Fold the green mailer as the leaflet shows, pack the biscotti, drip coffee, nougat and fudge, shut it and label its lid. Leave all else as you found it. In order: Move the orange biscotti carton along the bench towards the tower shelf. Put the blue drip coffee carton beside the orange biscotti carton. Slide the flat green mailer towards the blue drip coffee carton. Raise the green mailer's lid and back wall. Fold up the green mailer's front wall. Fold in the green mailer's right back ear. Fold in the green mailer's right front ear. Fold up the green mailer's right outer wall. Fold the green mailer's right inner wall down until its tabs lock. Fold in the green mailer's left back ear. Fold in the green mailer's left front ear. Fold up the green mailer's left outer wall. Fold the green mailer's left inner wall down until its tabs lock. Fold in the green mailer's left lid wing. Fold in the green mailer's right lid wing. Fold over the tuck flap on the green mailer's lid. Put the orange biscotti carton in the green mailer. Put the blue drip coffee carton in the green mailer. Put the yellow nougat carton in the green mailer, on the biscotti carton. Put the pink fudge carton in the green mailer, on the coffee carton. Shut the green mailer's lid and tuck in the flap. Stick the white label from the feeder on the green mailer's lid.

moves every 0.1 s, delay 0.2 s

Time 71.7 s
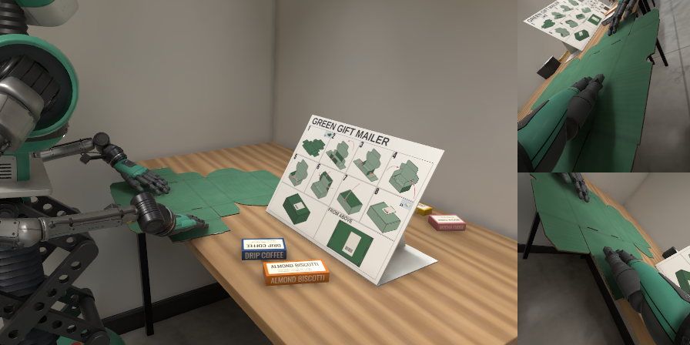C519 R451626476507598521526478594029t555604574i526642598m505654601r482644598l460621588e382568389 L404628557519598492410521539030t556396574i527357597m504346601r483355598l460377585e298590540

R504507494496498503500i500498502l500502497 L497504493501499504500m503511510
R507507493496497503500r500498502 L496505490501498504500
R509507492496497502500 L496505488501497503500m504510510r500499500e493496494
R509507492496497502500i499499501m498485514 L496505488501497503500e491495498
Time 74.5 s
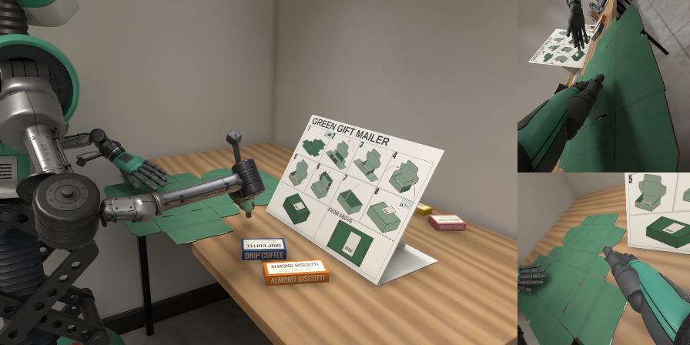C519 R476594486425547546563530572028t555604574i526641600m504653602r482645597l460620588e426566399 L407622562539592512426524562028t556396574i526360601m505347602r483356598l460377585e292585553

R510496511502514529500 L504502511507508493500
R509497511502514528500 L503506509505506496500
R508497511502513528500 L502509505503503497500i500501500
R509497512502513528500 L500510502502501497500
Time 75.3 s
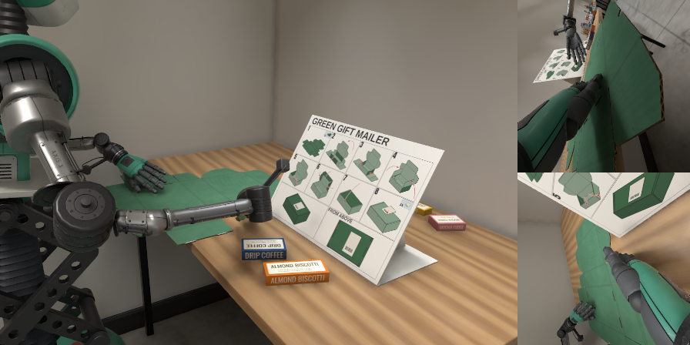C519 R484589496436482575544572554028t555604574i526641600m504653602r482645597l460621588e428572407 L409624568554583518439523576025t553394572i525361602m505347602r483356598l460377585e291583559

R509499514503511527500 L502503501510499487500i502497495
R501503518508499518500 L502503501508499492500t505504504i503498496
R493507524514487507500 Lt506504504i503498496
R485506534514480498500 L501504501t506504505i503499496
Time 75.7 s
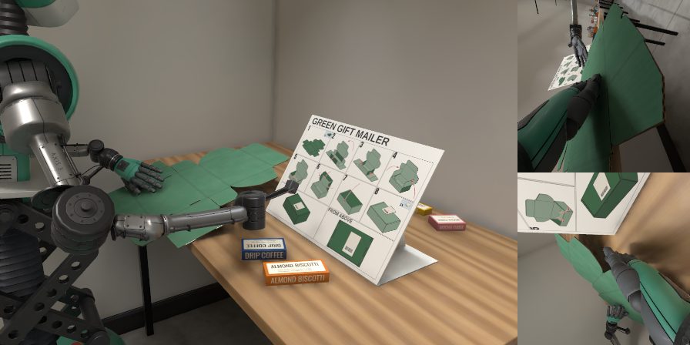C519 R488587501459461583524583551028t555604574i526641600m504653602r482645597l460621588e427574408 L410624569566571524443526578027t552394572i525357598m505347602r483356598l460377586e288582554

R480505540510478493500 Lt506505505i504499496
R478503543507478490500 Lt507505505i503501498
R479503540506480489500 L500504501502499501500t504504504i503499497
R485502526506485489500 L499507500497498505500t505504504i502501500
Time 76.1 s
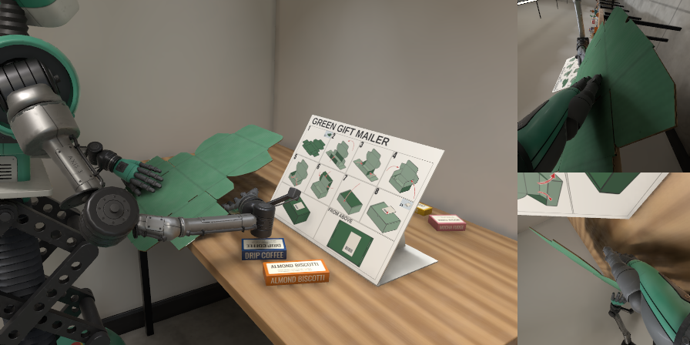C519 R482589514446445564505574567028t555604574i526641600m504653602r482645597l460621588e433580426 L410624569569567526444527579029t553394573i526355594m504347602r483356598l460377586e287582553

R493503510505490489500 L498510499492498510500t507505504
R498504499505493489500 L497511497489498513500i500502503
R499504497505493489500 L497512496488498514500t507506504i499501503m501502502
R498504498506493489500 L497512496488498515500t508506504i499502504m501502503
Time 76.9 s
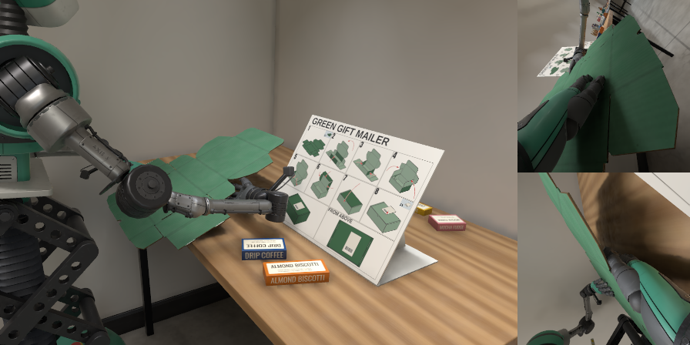C519 R473592523415460534502561579028t555604574i526641600m504653602r482645597l460621588e443576447 L408628566551586506436533569034t557398577i528355593m504343598r482355596l460377586e291583558

R497502499506492489500 L495515495490498517500t500499498i499504505m502506507r500503505
R497502499506493488500t502499501 L495517495491498518500t495496497i499505506m502507509l500499499e514506505
R497502499505493489500l499503495 L495519495492498517500t494496498i499506507m503508510r501504506
R498501500504495493500t504498501l499504494 L496516497497499514500t498498499r501505506
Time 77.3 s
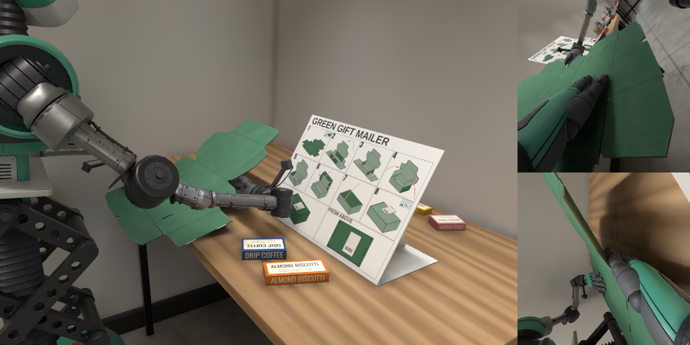C519 R472594521407471522503554584027t554605574i526641600m504653602r482645597l461620589e445572451 L406631563537592490429535561038t562400577i527353593m503341595r481351592l460376584e294584561

Rt503498501l499504494 L498514498t496498500m503510512r501505506l500501501
Rt503498501l498504494 Lt497499501i499507509m503511513r501505506l500502502
R501500501500500499500t503498501l498504493 Lt497500502i499508509m503511513r501506508l500501500
Rl497504493 Li499508510m503512513r501507508l500501500
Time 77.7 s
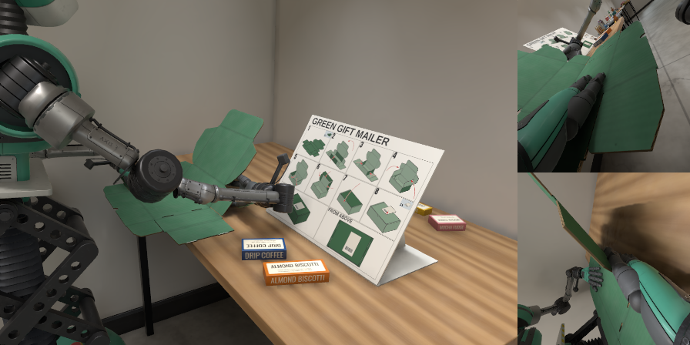C519 R471595521403479514502549587027t554605574i526641600m504653602r482645597l462620589e447570454 L405632562529594481425535556034t559397573i527353592m504342596r482352593l460376584e297586562

Rt504498500l497504493 Lt498500502i499509511m503512513l500501501
R498499499501497497500l497504492 Lt496500502i499510511m503513514r501506506
R494495495502493491500t503499500l497504491 Li499509511m503515515r501506506l500500501
R490492492503490487500l496504492 Lt495499501m503516516r501508508l500501501
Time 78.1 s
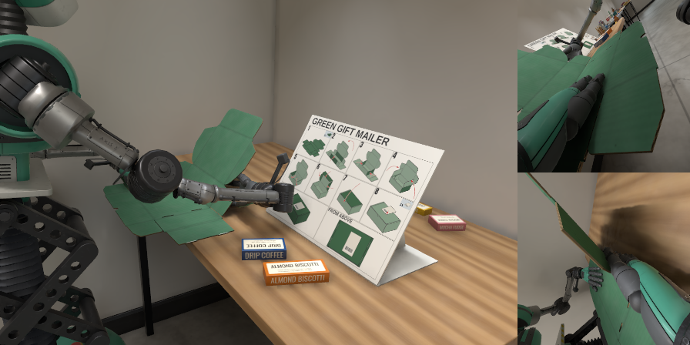C519 R471595521403479514502549587028t555604575i526641600m504653602r482645597l462621588e447570454 L405632562529594480425535556033t557396574i527353593m504343597r482352594l460377584e297586562

R488489491504488486500t502499500l498501498 Lt495499501i499510511m503517516r501508507l500500501
R488491491505488486500l501498504 Lt494499501i498510511
R488494491505488486500t502499500e503496485 Lt499500501i498511511r501508508
R489497490505489485500l502497505e504494482 Lt502501500i498510510r500507509
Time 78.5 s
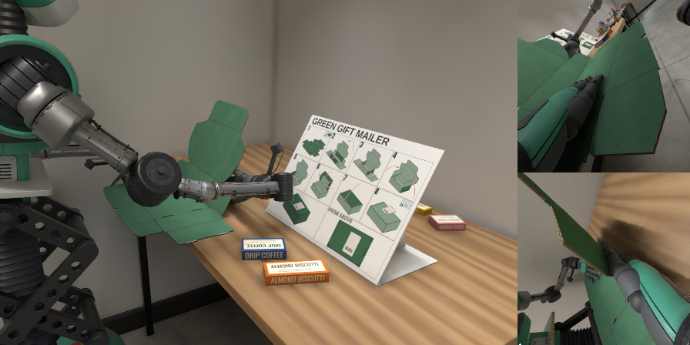C519 R467593517400493502499546589028t556604574i526641600m504653602r482645597l458626579e447571450 L405632562530593480425536556031t553395575i527354594m504344599r483354595l460377585e297586562

R489498489506489485500t499501501e503494482 Lt503501500i498511511
R488500489507490486500t501499501i500502497l500500501e500497483 Li498512512m502516516r500508509
R488503489507490486500t500500501e499498482 Lt500500499i498513512m502517516l500500499
R488505489508491486500t501499500i501501498e500497479 Li498513513
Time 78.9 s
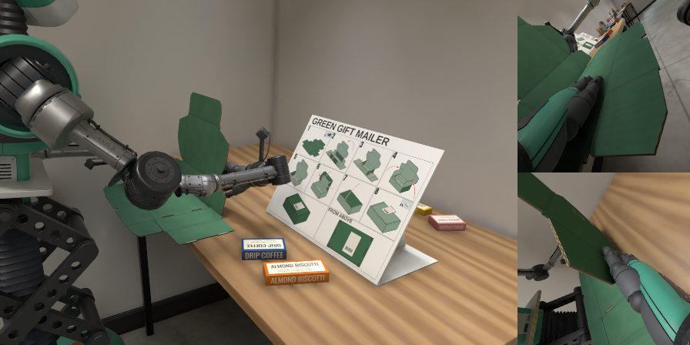C519 R463591512402514487494540592029t557603574i526642599m504653602r482645597l460622585e448569443 L405632562530593480425536556031t552396575i527355595m505345599r483354596l460377586e297586562

R488508489509492486500t499501500e499497477 Lt503500500m502517517l500501500
R488510489509493487500i501500498m500501500 Lt502500500m502517517r501508509
R488512490509494486500i501500498 Lt502500500i498513513m502518517l500498498
R488513490509495486500i501500498m500499502 Lm502519517
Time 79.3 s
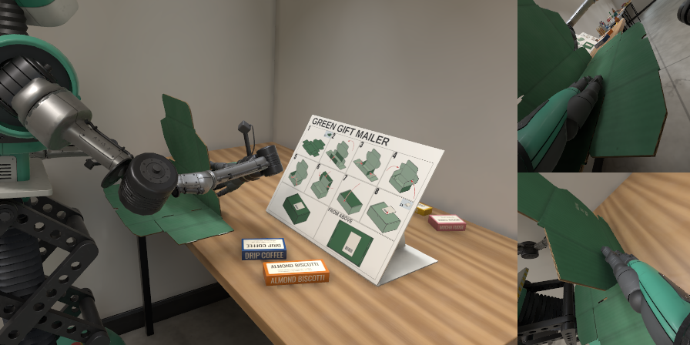C519 R458593508408533479490532594031t559602575i526643597m504653601r482645597l460623585e448568435 L405632561530593480425536556030t552396574i527356595m504345600r482355597l460379587e297586562

R489514491509496485500t499501500i501500497 Ll500498497
R491515492509496485500m500499501 Li497513513r500508508l499498497
R492516494509496485500t499500500 Li497514513m503519517
R493517495508496485500t501500500i500501497m500498503r500499501 Ll499498497
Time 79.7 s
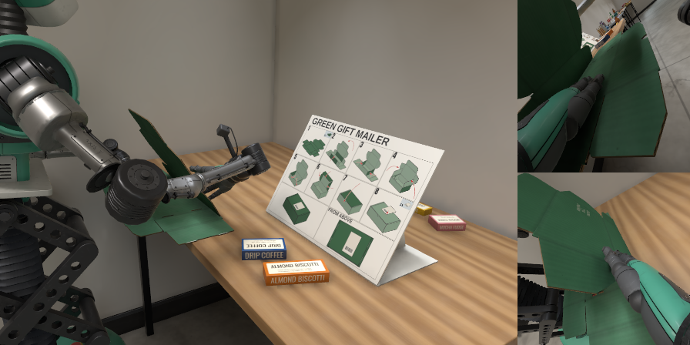C519 R454599504418554478488521597031t557603575i527643597m504655600r482645597l460623585e444568425 L405632561530593480425536556030t555396574i527356596m504346601r482355598l460377586e297586561

R495518495508495485500t500500499i500500501m500496505r500499502 Lm503519517
R497519496507495486500t499500500i499499503m499495506 Lr501507507
R498520497505495487500t499500500 Lm503519517
R498521497503496488500i499499502m499494506
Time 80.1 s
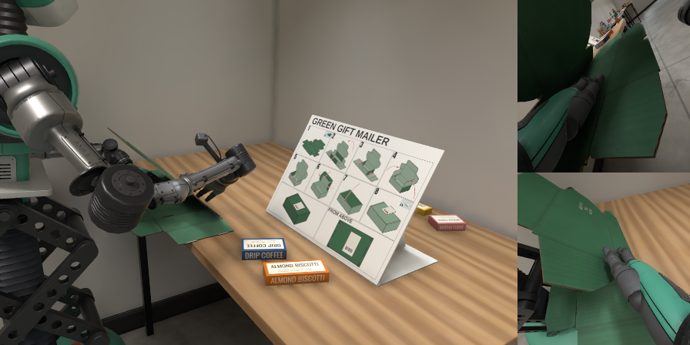C519 R451606501436575484486509599032t556603574i527644594m505656599r483646596l460623585e440568417 L405631561531593480425536556029t555396574i527356597m504346601r482356598l460378587e297586561

R497522497501496490500i499499502m498493507r499498503 Lm503520518
R497524498500496491500m497492509
R496526498498497491500i498497504m496493508 Lr501507506
R496524497496497493500i498495507r498496505 Li498513513
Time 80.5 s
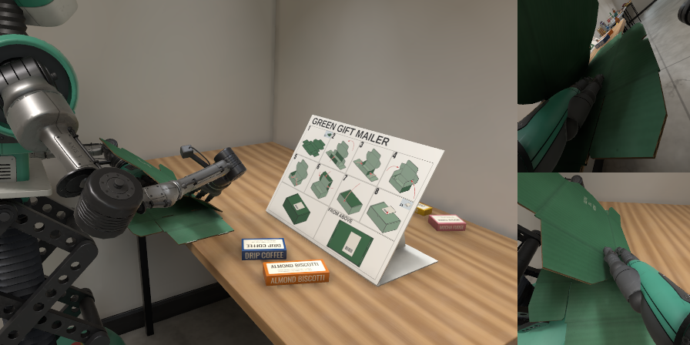C519 R452611500451587492483500599034t555604574i528647591m507658596r483647595l460623585e437567412 L405631561530593480425536556029t555396574i527357597m504346601r482356598l460378587e297586561

Ri497494509m495491511r498495505 Lr501506506
R496515497t500500501i497492511m495490513
Ri497491512m495489514
Rt499500502i497488515m495488514 Li498513512
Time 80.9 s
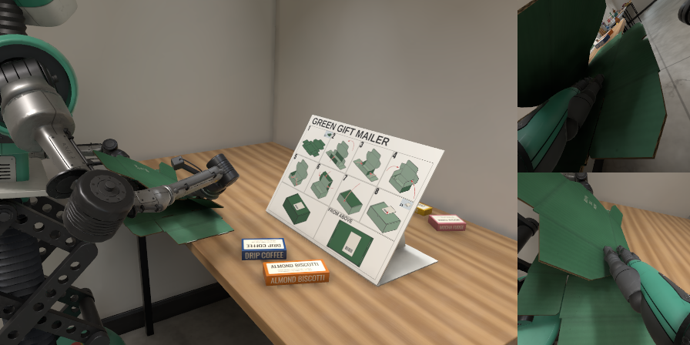C519 R452615501460592498482494598036t556604573i528650588m506659593r483648594l460623585e435567409 L405631561530593480425536556030t555396574i527356597m504346601r482356598l460378587e297586561

R497513497489498501500t500499502m495488515 Lm503521518r501507508
R498504498486499507500t501499501i497488515m495487515r498494506
R500493500483501513500t498500501i497487515m495486516 Li498514513r501507507
R502486502482502517500t499500500i498486516m496482518r499494506
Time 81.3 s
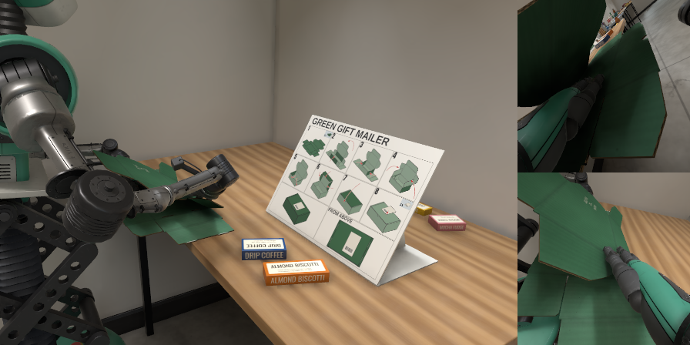C519 R452615501459591499482493598035t556604574i527649589m505659595r482647595l460623585e435567409 L405631561530593480425536556030t555396574i527356596m504346601r482356598l460378587e297586562

R504482502483503519500i498488513m497483516r500494506 Lr501506506
R508480504483504520500t501500499i499490509r501495505 Lm503521518
R511479507483504522500i500493506r501499501
R514479511484504523500i501499501m500492507r502503498
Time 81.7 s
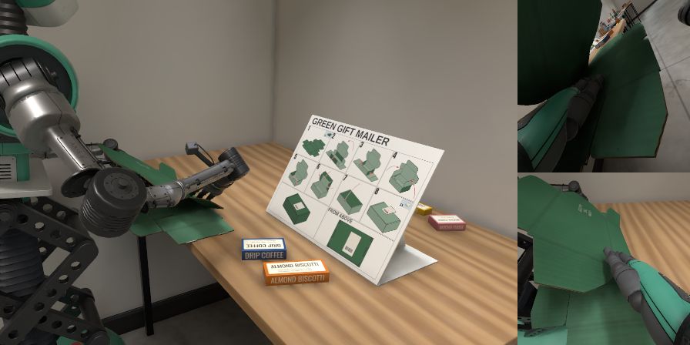C519 R452608502441580488486504599026t554604575i525639603m502651605r481641600l460623585e439569416 L405631561530593480425536556029t555396574i527357597m504346602r483356598l460378587e297586562

R516480513484505523500i502506494m501494505r501504496
R518482515485506522500i502508492m502496504r501504496
R519485515485508522500m502498503 Lr501505506
R520489517486509521500i501506494m503500501 Lm503522518
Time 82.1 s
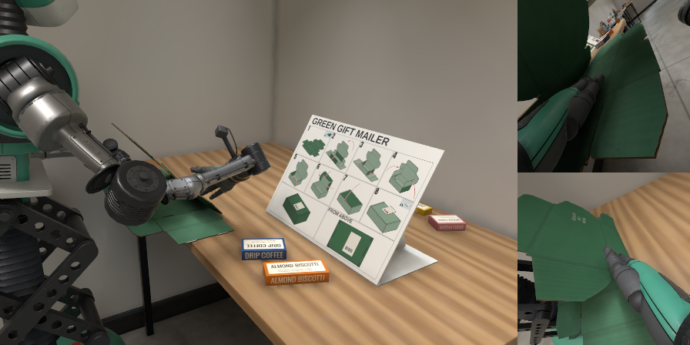C519 R456599505419554479488520597019t555604574i525635606m501642612r482642600l460623585e445569429 L405631561530593480425536556029t555396574i527357597m504346602r482356598l460378587e297586561

R521493517487510520500m502502498
R526498511489512520500m502504496 Lr501505505
R530502501491514519500m501506494 L496516500r501506506
R526501489493517514500m500509492 L496509499r501505505
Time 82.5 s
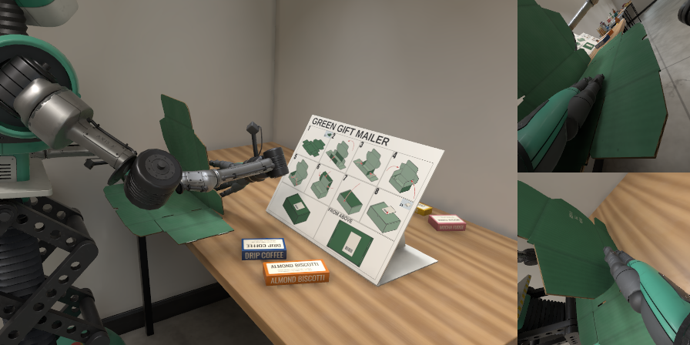C519 R463592511405524482491536593023t555604574i527643597m504641614r483644598l460623585e449567443 L405631561530593480425536556029t555396574i527357597m504347602r483355598l460378587e297586561

R518498480494520509500m500509491 L497501498504500510500
R512496474493522506500 L498495498504499509500m503521518r501504504
R510494473493523505500m500503496 L498490497504498507500i497510509m503520516
R509493473494523505500m500503497 L497485494504493506500r500498497
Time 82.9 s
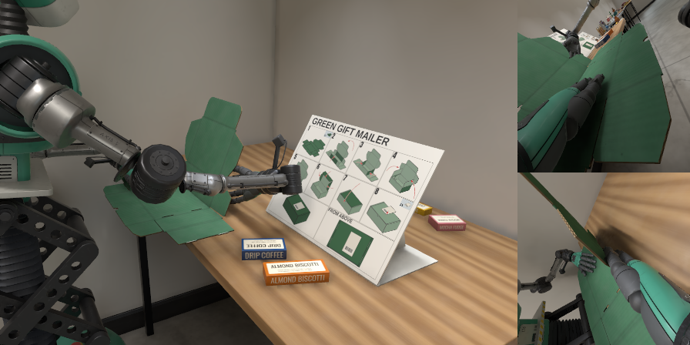C519 R473591509400502504504545589029t555604574i527644597m505652604r483644598l460623585e450566442 L405630561529594480425535556026t555396574i527360600m504349605r483358601l460378587e297586562

R507493473495523505500 L497481489502487505500i498502501m503512509r499496495
R503492471497524504500m500502497 L496478484501479503500i501495496m501504503r499495495
R499491472498523502500e471486444 L496476483501476502500i502492493m500495497
R498494481499514501500m500499500e481487463 L497483488501483501500i502491492m498484487
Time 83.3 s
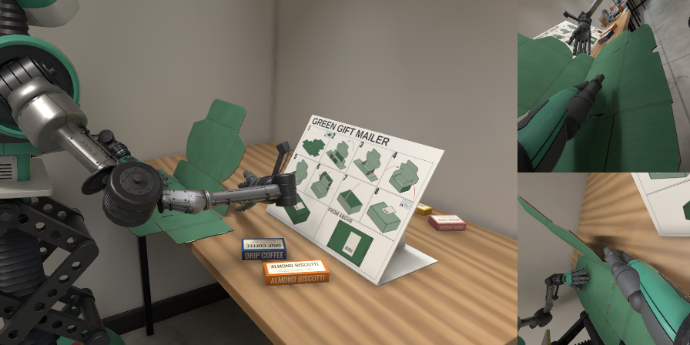C519 R477588500407497535528554580030t555604574i527644597m505654602r483644598l460623585e443568421 L405624559525596485418529549014t555396574i524369609m507365618r483358600l460378587e294585560

R499498493500505501500m500499501 Li502493492m497485487
L501501501500499500500m498488488
L501501502
R499500500500500500500 Li500499499
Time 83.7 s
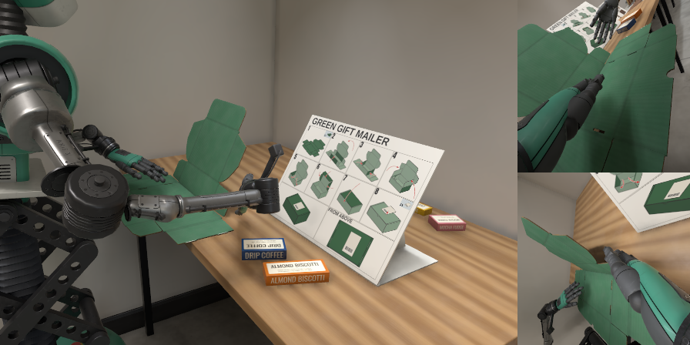C519 R477586492416496555544555571029t555604574i527644597m505653602r483644598l460623585e435564405 L404617554526596492408528529025t555396574i526359599m506352608r482355597l460378586e289584549

hold
Ll500499499
Ll500498498
B496500500
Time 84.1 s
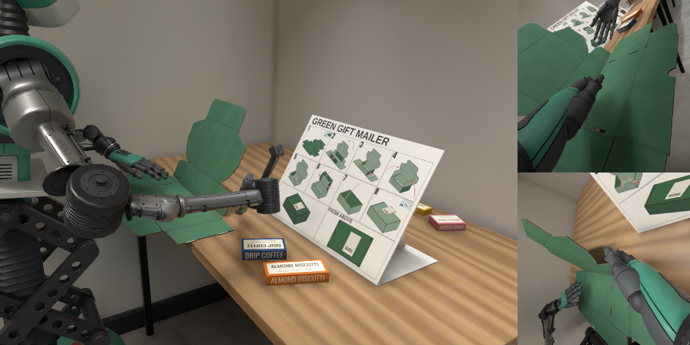C519 R477585492416496555543555571029t555604574i527644597m505653602r483644598l460623585e435564405 L404617554527596492408528529029t555396574i527357596m505347602r482355597l460378586e289584549

Ll500498497 B485500501
R499500499 B469501501
B454501501
Ll500499499 B444501501
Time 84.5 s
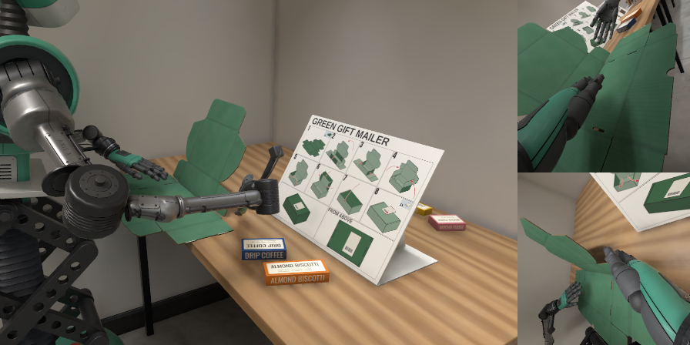C519 R476586492416495555543556571029t555604574i527644597m505653602r483644598l460623585e433564404 L403618554526596491408528529029t555396574i527357596m505347602r482355597l460376585e287584548

B440501502
B442501502
Ll499499498 B450501502
B463501501
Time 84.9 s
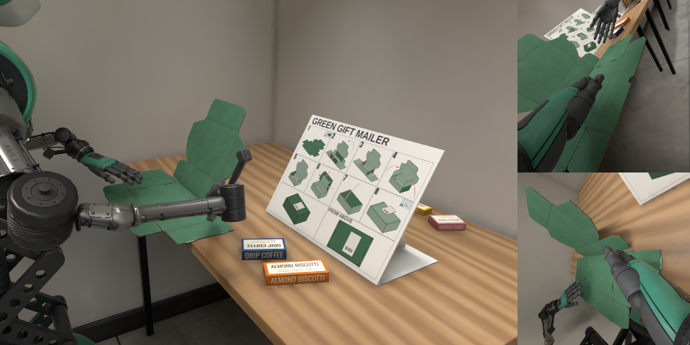C519 R457585481416496554543555571029t555604574i527644597m505653602r483644598l460623585e416564394 L384617543527596492408528528029t555396574i527357596m505347602r482355597l460377585e269584537

B479501500
Ll500499499
Ll500499499
Ll500499498
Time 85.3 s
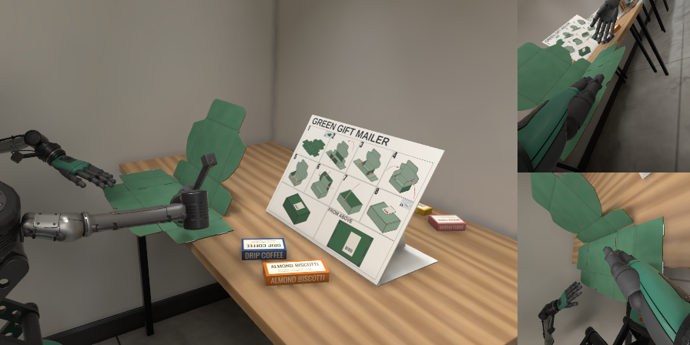C519 R443585473416496554543555572029t555604574i527644597m505653602r483644598l460623585e402564385 L369617534527596492408528528029t555396574i527357596m505347602r482355597l460377586e255584528

Ll500499498
hold
Ll500499499
Ll500498498
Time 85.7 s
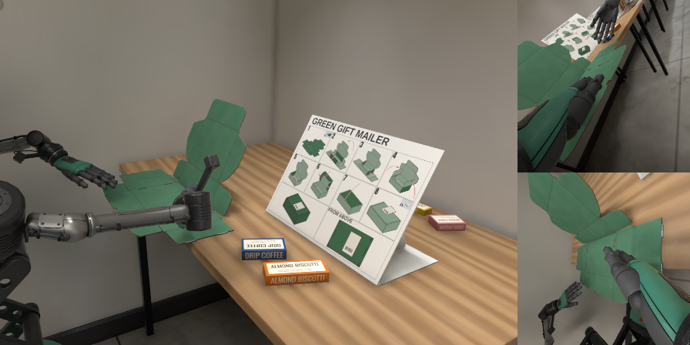C519 R444586474416495554543556571029t555604574i527644597m505653602r483644598l460623585e402564386 L370617535526596492408528528029t555396574i527357596m505347602r482355597l460378586e255584528

hold
Ll499498497
hold
hold
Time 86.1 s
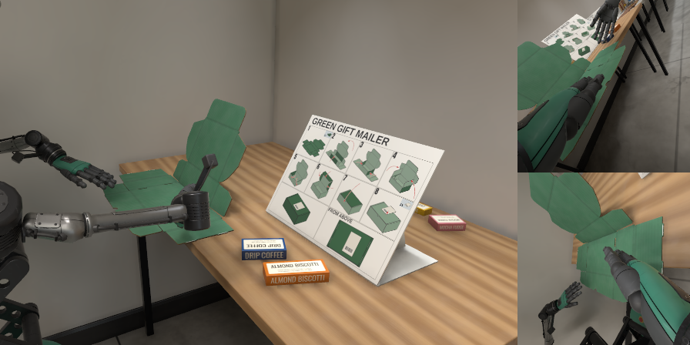C519 R444586473416496554543555571029t555604574i527644597m505653602r483644598l460623585e402564385 L370617535527596492408528528029t555396574i527357596m505347602r482355597l460377585e255584528

Lt511508504i499505505m500502502
Lt523533520i497515516m499512511r501506506l501500500
Lt514562538i496525521m499526517r503518515l504505506
Lt480585544i495531521m499534517r504524517l507509510
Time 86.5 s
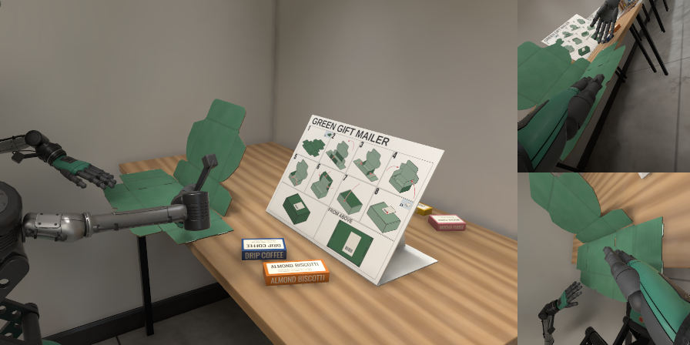C519 R444586473416496554543555571029t555604574i527644597m505653602r483644598l460623585e402564386 L370617535527596492408528528030t557397575i527358598m505347602r482355597l460377585e255584528

Lt442586530m500532512r504530517l509515513
Li499511505m500521506r502520510l507510509
Lt466529499r501513505
Lt488511497m500504501l502504503
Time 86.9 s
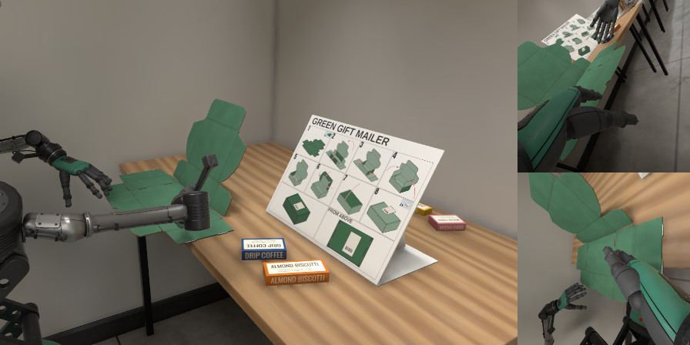C519 R444586473416495554543555571029t555604574i527644597m505653602r483644598l460623585e402564386 L370617535527596492408528528081t550483624i521391623m504383622r486380616l467387596e255584528

R496501499500499498500 L503499501500501500500t495498500i500503501m500504500r500505501l502504503
R479508496502496488500 L519495504502505502500t498491501i500508501m500509500r500509501l501506504
R459516493504492476500 L537491508505510503500t499491501i500511501m500512500r500511500l501508504
R447522492505490469500 L547487511507513504500t499494500i500506500m500506500r500504500l500503502
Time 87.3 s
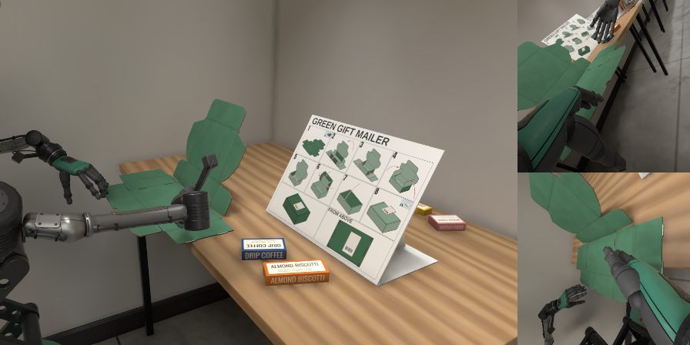C519 R443586473416496554543555572029t555604574i527644597m505653602r483644598l460623585e402564385 L370617535527596492408528528096t516511623i521395624m504394625r487394621l471396602e255584529

R444522491505489468500 L548487512506514504500t500499500i499500500m500501500r500504500l500502501e568514538
R443521491505489469500 L549487511506514504500t500492501i500503501m500502501e569507532
R443522490504489469500 L549487511506514504500t500499500i500502500m500502500e569500528
R442523490504489469500 L549486511506514504500e567493525
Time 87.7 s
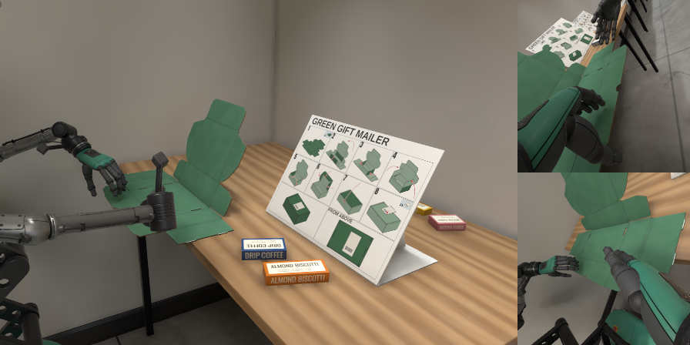C519 R424595469414526544551532580029t555604574i527644597m505653602r483644598l460623585e392559374 L387613539520598495413520545083t515501624i521404625m504403625r487402622l472403606e277591544

R442524492505489469500 L548486511506514503500e565488520
R448527498505490468500 L549486511506514503500t500502500e564483516
R456530505504491469500 L548488511506513503500e561479511
R469533515503492471500e476510501 L545494512506511503500
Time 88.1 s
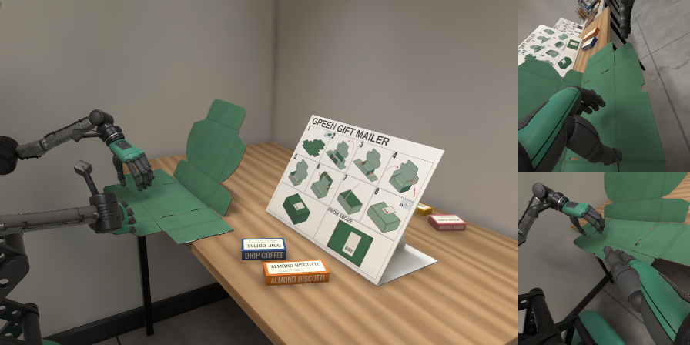C519 R405604466425556535547508588029t555604574i527644597m505653602r483644598l460623585e376555364 L404609543514599499422512561078t515499625i521406626m504405625r487405622l472404607e305589555

R479535523502494473500e490515506 L540502513504508502500
R486537527502495474500e496521511 L532513513502505501500
R488537528502496475500e493525514 L522521512
R489537529502496475500e486530519 L512522507
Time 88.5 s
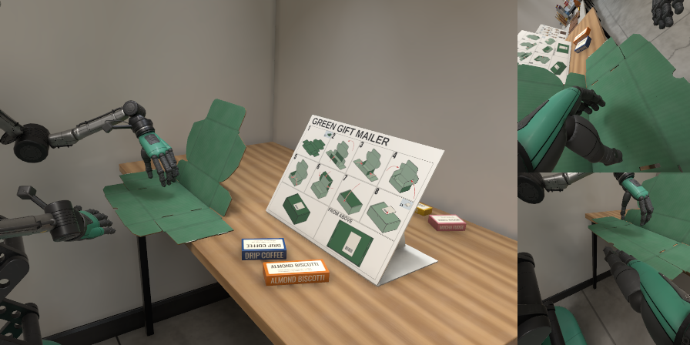C519 R389619470455583532533483593029t555604574i527644597m505653602r483644598l460623585e365558363 L424606549509600505434502575080t515501625i521406625m504405625r487405622l472404607e327580558

R489537529502496476500 L504521503
R489538529502496476500 L500519501
R489535527502496477500 L499518501
R492523518501498485500 L499516501
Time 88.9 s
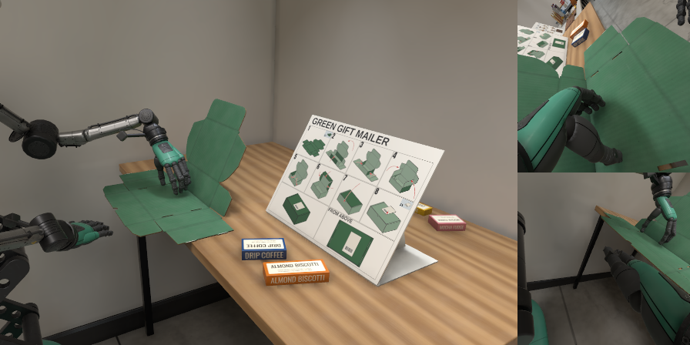C519 R386634482484593533520471594029t555604574i527644597m505653602r483644598l460623585e360570370 L430614552508600505436502577080t515501625i521406625m504405625r487405622l472404607e333578557

R498509508 L498516502t500498500
R502502502500500499500 Lt501497500
hold
hold
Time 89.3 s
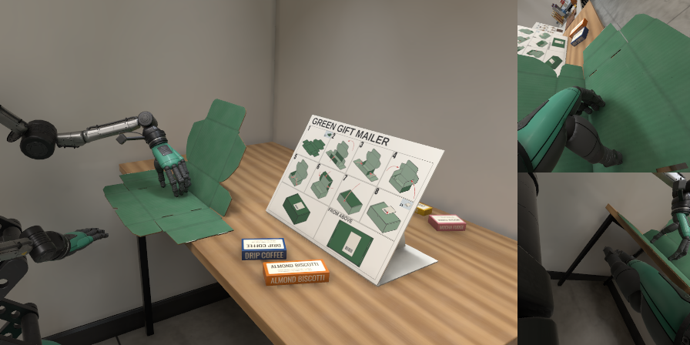C519 R383644489504594534510466593029t555604574i527644597m505653602r483644598l460623585e353577377 L430615552510599506436502576082t514503624i520406625m504405625r487405622l472404607e333578556

R517497506 Lt501496501
R532495512
R538491514 Lt501495501
R531488511 Lt502495501i501500500
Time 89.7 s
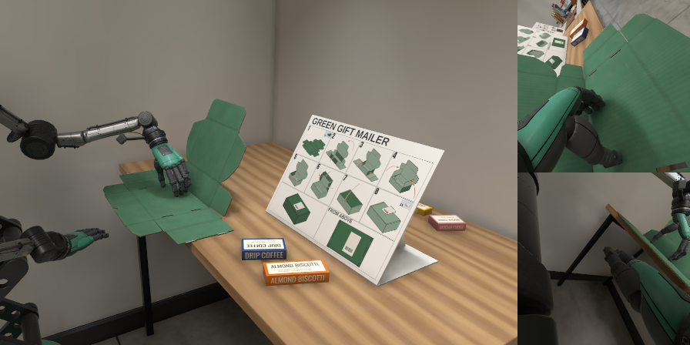C519 R385644489504594534509465593029t555604574i527644597m505653602r483644598l460623585e355578377 L430615552510599506435502576082t514502624i520406625m504405625r487405622l472404607e332578557

R519484507e507504505
R508482503e499501501 Lt501494501
R503481502499500501500
R502480501 Li501500501
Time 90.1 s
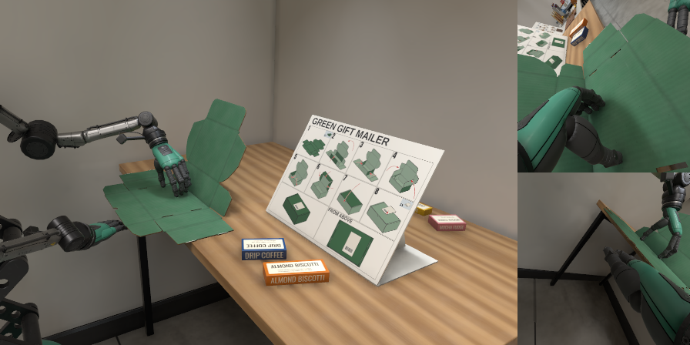C519 R397639494504594534509466593029t555604574i527644597m505653602r483644598l460623585e362581381 L431615552509599506435502576082t515502624i521406625m504405625r487405622l472404607e332578557

R503480501498500500500 Lt502493501i501500501
R504480501497500500500l500501499
R506479503
R508479504498500500500
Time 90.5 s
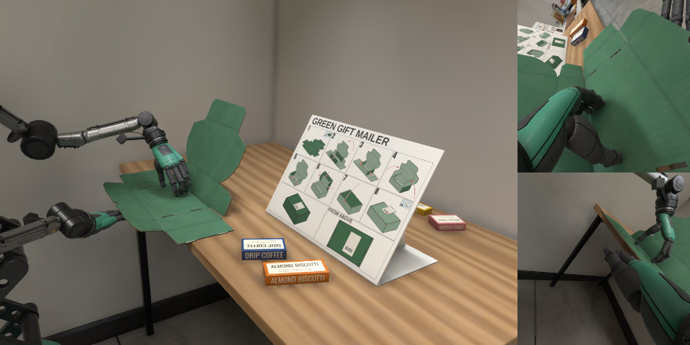C519 R397631494503594533509467594029t555604574i527644597m505653602r483644598l460622587e361581381 L430615552510599506435502576081t515502624i521406626m504405625r487405622l472404607e332579557

R509481505498500500500
R511482506497500500500l500502498 Lt501493502
R513484507l500502498
R515485509498500499500l499503497e510507512 Lt502492502
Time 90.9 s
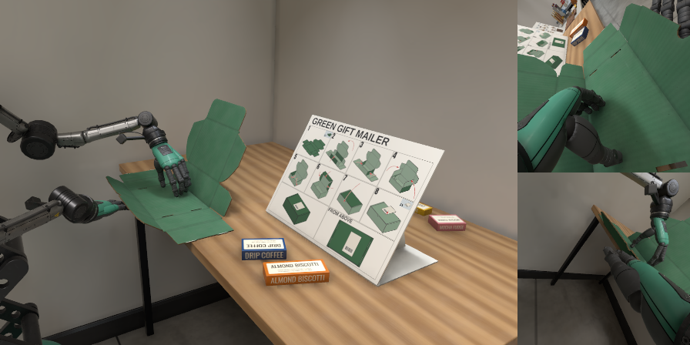C519 R399624495502596530510470595029t555604574i527644597m505653602r483644598l461622587e363582382 L430615552510599506435502576081t515502624i521405626m504405625r487405622l472404607e332579557

R516487510498500499500l498504495e511508514 Lt501495501i500499500m500501500
R517488511497500500500r499500500l497504494 Lt500491500i500503500m500503500
R518491511r499500500l497506492 Lt501483501i500508501m500505500
R520493512498500500500l496506491 Lt501476500i501512501m500506500
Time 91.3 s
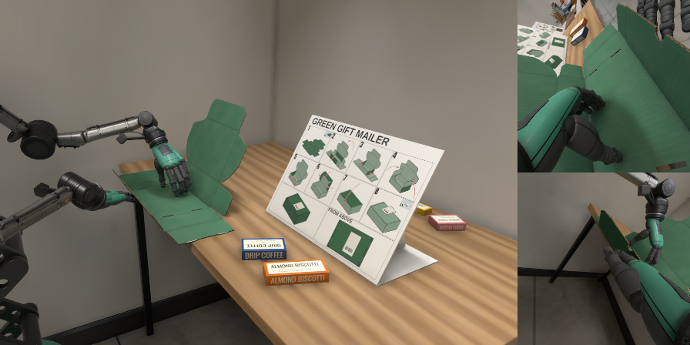C519 R403618497502597526510474596029t555604574i527644597m505653602r483644598l463618591e367584386 L431615552509599506435501576081t515501625i521405626m504406625r487405622l472404607e333578557

R520497512498500500500l496506491 Lt501479500i501511501m500503500
R520500512497500500500l495506491 Lt501484501i501509501m500500501
R520504511497500500500l496505491 Lt501489500i501507500m500497500
R520507511497500501500l496504492 Lt501492500i501505500
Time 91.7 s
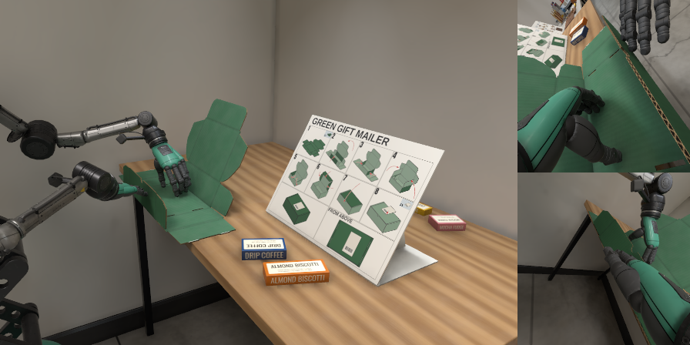C519 R409615500502597523509477597029t555604574i527644597m505653602r483643599l462620589e373586392 L430615552509599506435501576077t514500625i520405625m504411625r487405622l472404607e332578557

R517512509497500501500r497502498l498503493 Lt501494501i501504501m500497500
R514515508496501501500r495502498l500502497 Lt501495501i501503501
R512517507r495502498l502500500 Lt501495501i501502501
R510518506496501501500r494501499 Lt501496500
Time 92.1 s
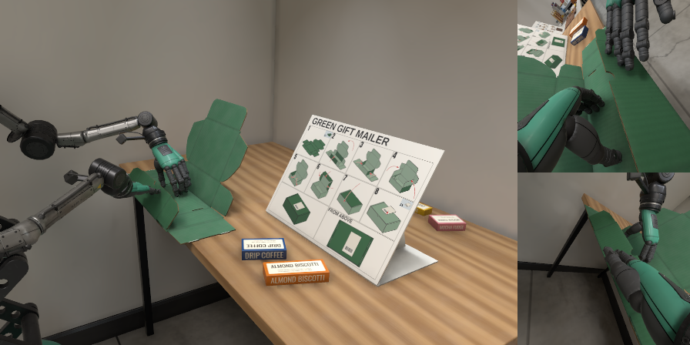C519 R416617504502598520509480598029t555604574i527644597m505653602r486643599l458625583e379588398 L430615552509599506435501576079t514501624i520406625m504408625r487405622l472404607e332579557

R508516504r493500501l501499501 Lt501497500i502501500
Rr492498502l500499501 Lm500499500
R504512503r491498502 Lt502497501i503500500
R504511503494501504500m498499502r490498502
